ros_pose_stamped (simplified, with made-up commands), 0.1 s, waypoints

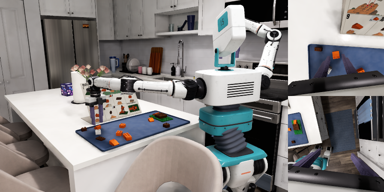R 355 -261 423, 0 0 -100, 0 -100 0, 128. L 416 673 51, 0 0 -100, 51 -86 0, 49. Base. Camera -1009 858 527, 92 -32 -22, -34 -94 -2
right_pose: {position: {x: 0.3553, y: -0.2607, z: 0.4227}, orientation: {x: -1.000, y: 0.001, z: -0.001, w: 0.000}}
right_gripper: {position: 0.1280}
left_pose: {position: {x: 0.4156, y: 0.6731, z: 0.0515}, orientation: {x: 0.964, y: 0.265, z: 0.001, w: 0.001}}
left_gripper: {position: 0.0493}
base: {forward: 0.0000, left: 0.0000, turn_left: 0.000}

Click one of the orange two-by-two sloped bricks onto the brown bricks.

right_pose: {position: {x: 0.3551, y: -0.2603, z: 0.4225}, orientation: {x: -1.000, y: 0.001, z: 0.000, w: 0.000}}
left_pose: {position: {x: 0.4163, y: 0.6728, z: 0.0504}, orientation: {x: 0.965, y: 0.263, z: 0.001, w: -0.001}}
base: {forward: 0.0000, left: 0.0000, turn_left: -0.001}
